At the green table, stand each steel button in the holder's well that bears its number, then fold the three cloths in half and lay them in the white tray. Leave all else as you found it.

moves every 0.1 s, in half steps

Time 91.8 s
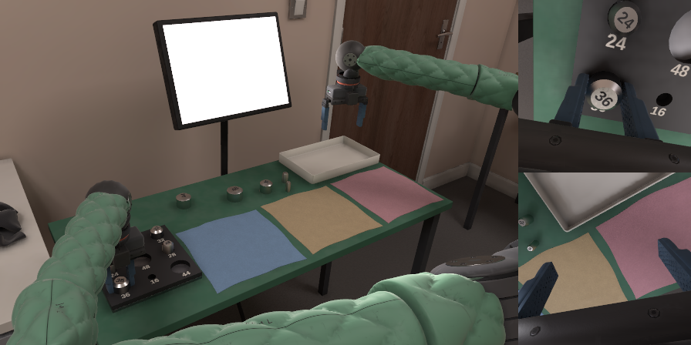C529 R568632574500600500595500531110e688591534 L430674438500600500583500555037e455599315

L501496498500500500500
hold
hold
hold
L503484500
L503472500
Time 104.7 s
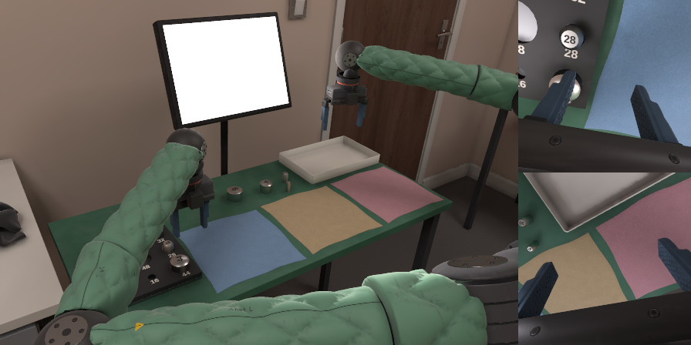C529 R568632574500600500595500531110e688591534 L465660475500600500583500555066e448620347

L532496587
L532496584502500501503e505542606
L532496584e509536604
L532496584502500501504e512532604
L531496586
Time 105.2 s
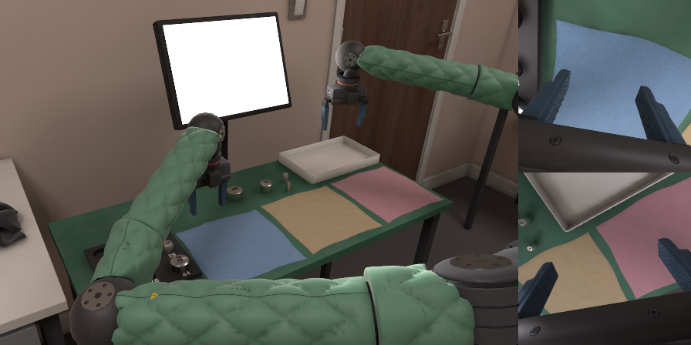C529 R568632574500600500595500531110e688591534 L473660499500600500583500555073e449630375

L531494586500500500504
L531496586
L532496584
L532496584
L528496579
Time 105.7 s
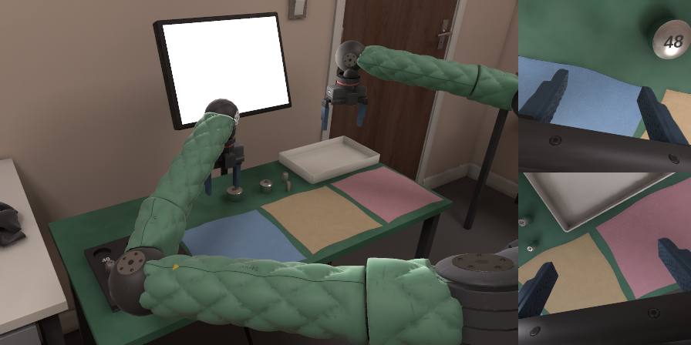C529 R568632574500600500595500531110e688591534 L481659523500600499583500555077e455635401

L528496573
L525496566e528492573
L522498557e520474557
L518498549e520482553
L515508536
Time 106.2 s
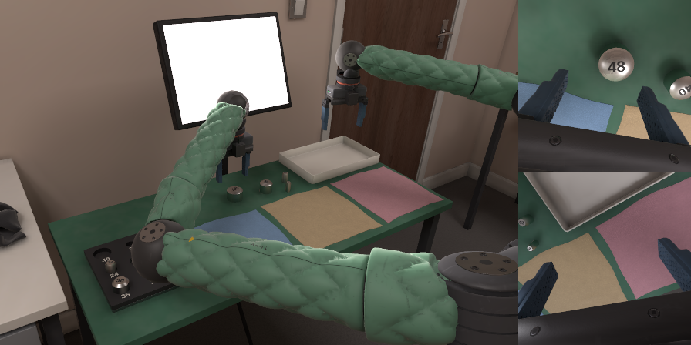C529 R568632574500600500595500531110e688590534 L486660539500600499583500555077e460632417

L512518527
L508520516
L505516506
L503508500
hold
